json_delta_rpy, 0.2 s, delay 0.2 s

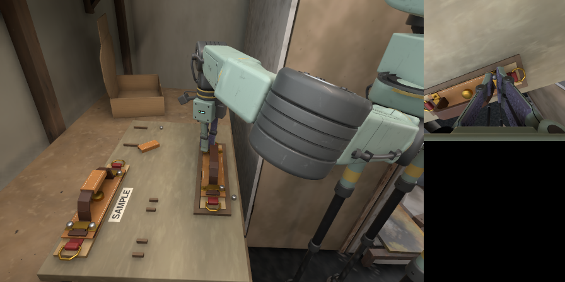R 572 -217 64, 0 0 -100, -54 -84 0, 9. Base. Camera 684 340 436, -19 -82 -53, -98 19 6

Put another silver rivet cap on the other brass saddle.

{"arm": {"position": {"x": -0.1, "y": 0.0, "z": 0.9}, "grip": 0.20}}
